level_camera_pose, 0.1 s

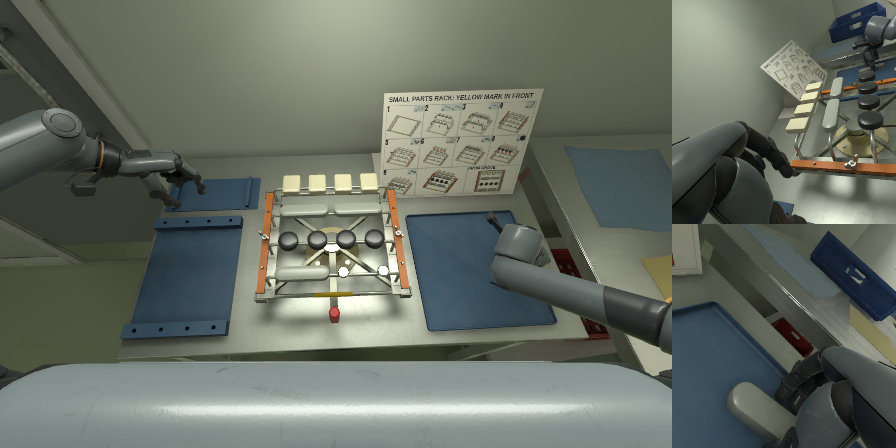R 472 737 309, 0 100 0, 97 0 23, 40, tips 16 18 124, 26 75 125, 6 75 125, -13 40 67. L -322 522 376, 23 97 -11, -76 11 -64, 24, tips 17 -18 124, 26 -74 125, 6 -44 75, -13 -40 66. Base. Head 0 60. Camera 753, 0 87 50, 100 0 0
R618684327500600500597500523040t500500500i500500500m500500500r500500500 L419631344523597489424511436024t500500500i500500500m500500500r500500500 B500500500 E500500

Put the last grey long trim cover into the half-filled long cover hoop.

R618685327500600500597500523030t500505500i500495500m500495500 L420631344t500501500r500499500
